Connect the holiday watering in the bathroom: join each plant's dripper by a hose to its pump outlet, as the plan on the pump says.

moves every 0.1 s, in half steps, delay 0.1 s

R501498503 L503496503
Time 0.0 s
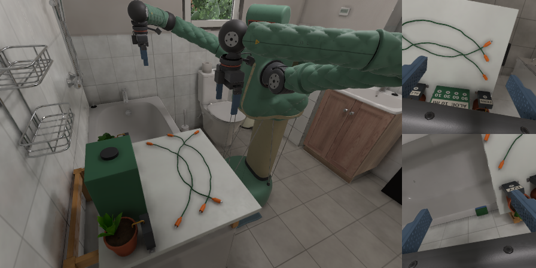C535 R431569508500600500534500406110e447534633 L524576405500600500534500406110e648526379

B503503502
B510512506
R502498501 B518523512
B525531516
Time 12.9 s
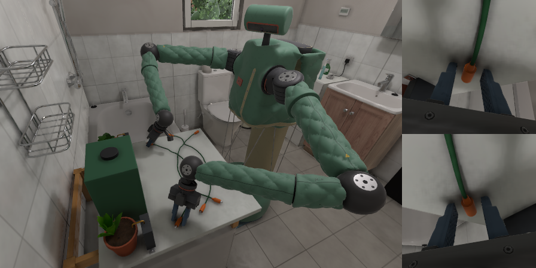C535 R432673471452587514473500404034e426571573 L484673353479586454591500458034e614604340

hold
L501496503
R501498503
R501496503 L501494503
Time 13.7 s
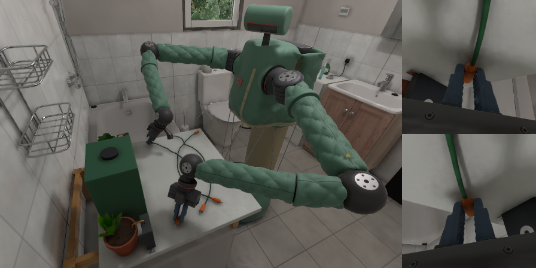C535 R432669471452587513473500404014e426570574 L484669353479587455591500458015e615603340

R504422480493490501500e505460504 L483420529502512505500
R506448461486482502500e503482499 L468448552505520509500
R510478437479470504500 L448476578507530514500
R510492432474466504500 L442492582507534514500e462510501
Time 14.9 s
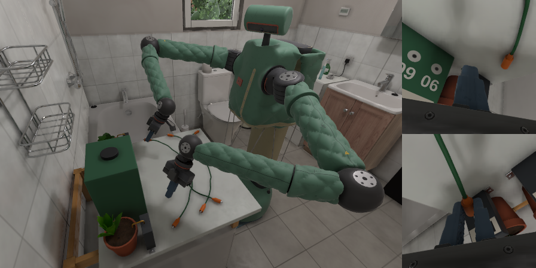C535 R434656457449585489494484402014e427563576 L473656369462586466578511439003e611601339

L524490476496492494500
L539488462495486491500
L546494455493482490500
L544504456493484490500
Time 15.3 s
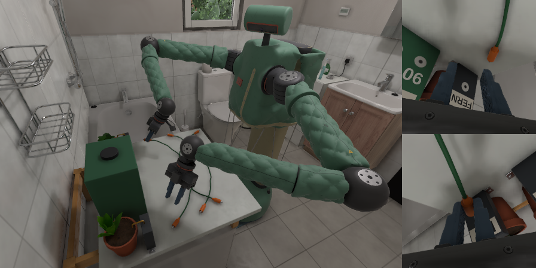C535 R434656457449585489494484402014e427563576 L479655363468587461583506445034e614600339

L532514468495488491500
L518520484
L508516497
L504508502498498499500
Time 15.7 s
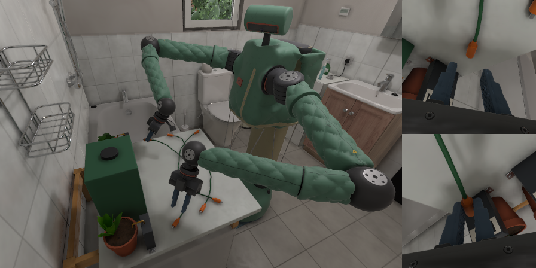C535 R434656457449585489494484402014e427563576 L484658357475587457587500450034e617599339

L501500503
hold
hold
L499502497
L495510491
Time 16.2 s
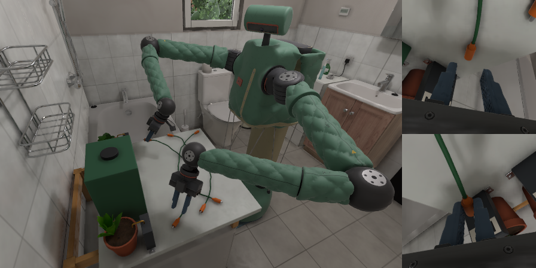C535 R434656457449585489494484402014e427563576 L485659357476587456587500451034e617600339

L490526483
L487540479
L491550485
L496548494
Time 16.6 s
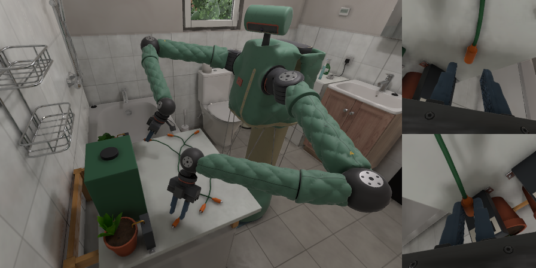C535 R434656457449585489494484402014e427563576 L483665353476587456587500451034e616601340

L500534500
L501518503
L501504503
hold
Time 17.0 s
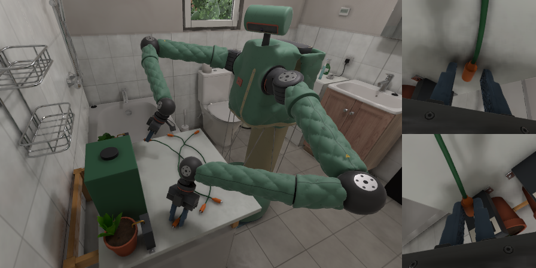C535 R434656457449585489494484402014e427563576 L482673352476587456587500451034e615604340

hold
hold
L502496501500500500466
hold
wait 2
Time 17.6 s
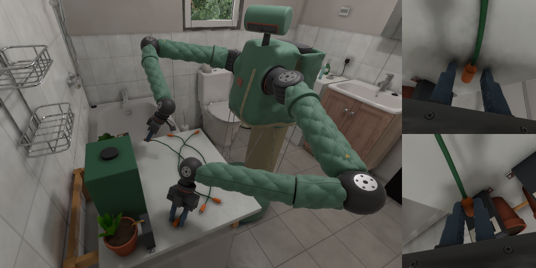C535 R434656457449585489494484402014e427563576 L482673352476587456587500451026e615604340

hold
hold
L501494503
R502496501 L501482503
R502496495497496501500 L501466503
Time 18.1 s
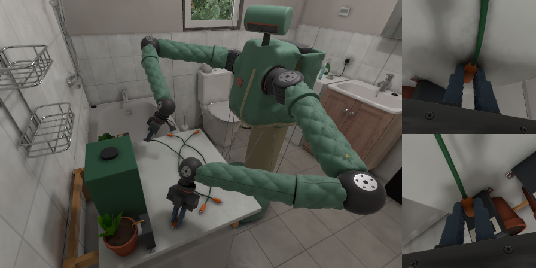C535 R434656457449585489494484402014e427563576 L482673352476587456587500451014e615604340

R505496485493492501500 L499436506
R507498475489486500500 L495414511501504503500e493476497
R509498465485482500500 L484422530502510505500
R510498457483478499500 L470448552505518509500
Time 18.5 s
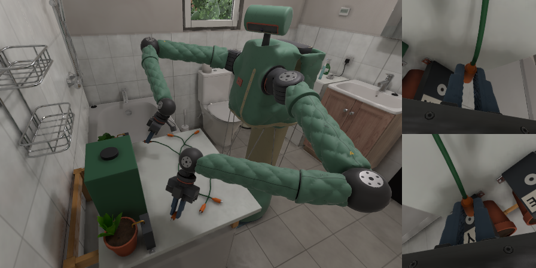C535 R435656453450585481501479402014e427564576 L481660353474586457586501450014e615601339

R511498450481476498500 L451476581508528512500
R509498449481476498500 L438490600511536514500
R511496450481476498500 L431498616514542517500
R513496451482476496500 L431498621517542516500
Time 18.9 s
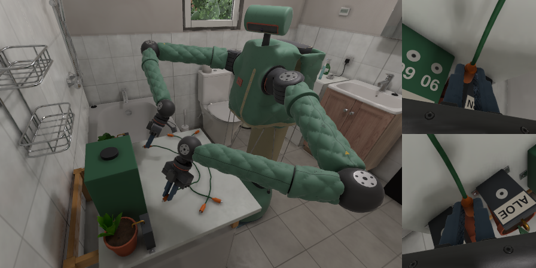C535 R437656443456582463516467407014e426569577 L471656370459586469574511434014e611601339

R515496452480474496500e497528497 L432498625519544517500e443524505
R512498453480476496500 L434500620520542515500e440522506
R505504459485480495500 L439506602517536512500
R501514463489484495500 L443514584514530508500
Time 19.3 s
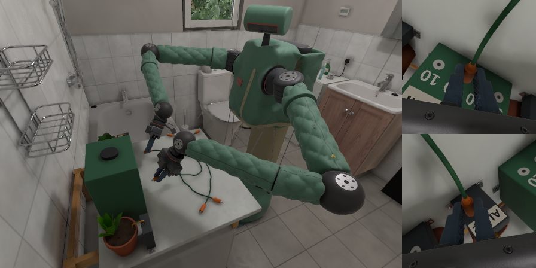C535 R439656432466577446530455416014e426573578 L457656394445583495549528417014e601605340

R494522473491488496500 L457520549510520507500
R489524484 L470524524
R492518494 L486518507502504501500
R496508498 L494510504
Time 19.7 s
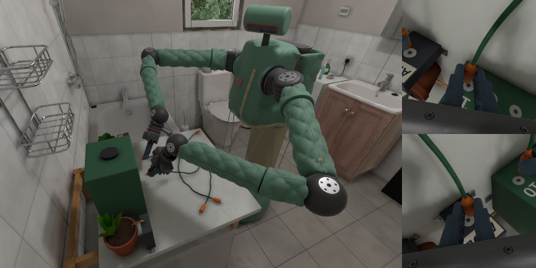C535 R438661427472575440535450421014e425579577 L449661403442581506538534414014e593610342

hold
hold
hold
R492498503 L496498494
R485500504 L492498488
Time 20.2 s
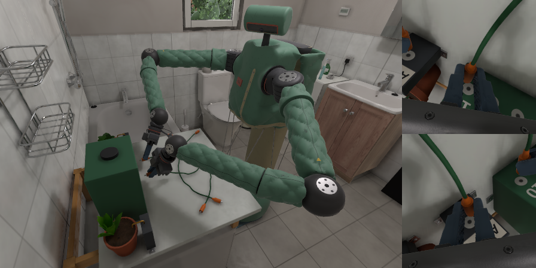C535 R437662427471575440535450421014e426580576 L448662403442581507538534414014e592611342

R482502507 L489498484
R484500506500498500500 L489498486
R484498502 L488498488
R486496498500500500500 L488498493
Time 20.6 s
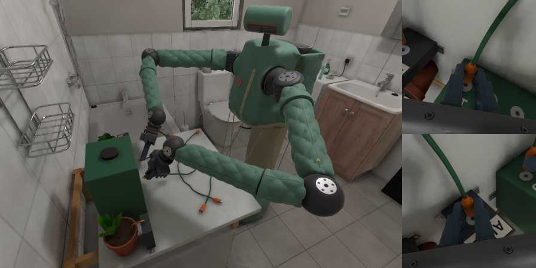C535 R434663427472575440535450421014e425580578 L446663400442581507538534414014e592611342

R486498496 L486496496
R485498495 L485496495500500500500
R483496495 L483496495
R475496491e501500483 L477496492
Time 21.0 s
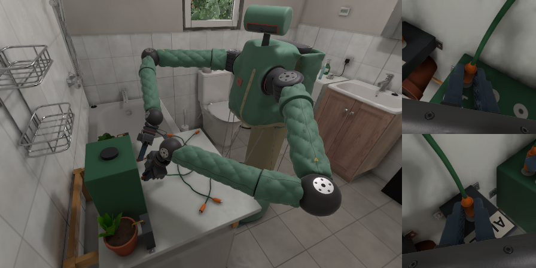C535 R431663426472575440535450421014e425580577 L443663398443582507538534414014e590611342

R474498491e501498483 L475498491
R474498489 L473498488
R476498489 L478498490
R474500489 L476498489
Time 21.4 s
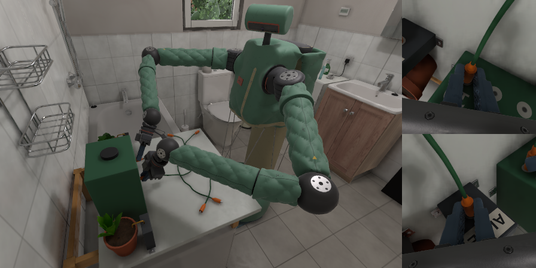C535 R430662426473576441535450421014e426578576 L442663398444582508538534414014e587611343

L474498489
hold
hold
R489498495 L489498495
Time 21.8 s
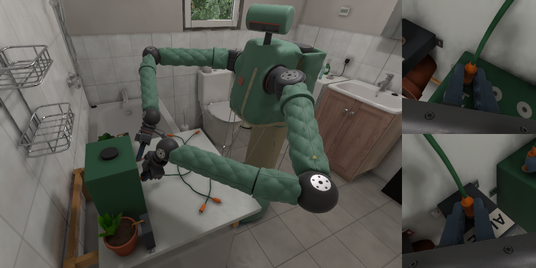C535 R430662426474576441535450420014e426578575 L442663398444583508538534414014e587611343

R502498501 L502498501
R505498504 L505498502
R505498504
hold
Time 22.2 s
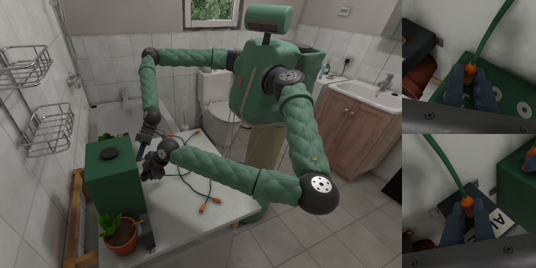C535 R430662426473575440535450421014e425579576 L442663398443582507538534414014e588611343

R501498503
L501498503
hold
hold
